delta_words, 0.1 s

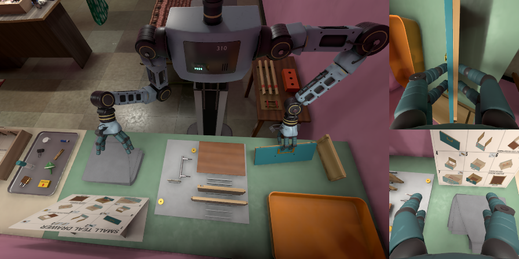R -389 687 281, 0 77 -64, -100 0 -1, 112, tips 19 -66 131, 19 66 131, -19 66 131, -19 -66 131. L 406 841 342, 7 87 -49, -4 49 87, 11, tips 19 11 130, 19 -16 131, -19 -16 131, -19 12 130. Base. Camera 947, -5 88 47, 100 6 0

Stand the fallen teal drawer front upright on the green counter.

R right 0 tipaway 0t500500500i500500500m500500500r500500500 L left 11 up 10 near 43 tipaway 12 tipleft 2 close 11t500476487i500540474m500540473r500466477 B500500500
